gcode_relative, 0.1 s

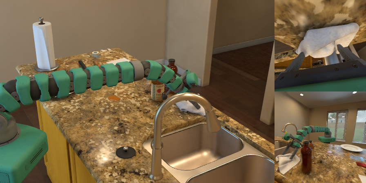R 600 -739 40, 40 -52 -76, 79 61 0, 110. Camera -1020 -875 883, 87 23 -44, 26 -97 1

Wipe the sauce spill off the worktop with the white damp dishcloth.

G91 G1 X0.6 Y-0.3 Z-1.8
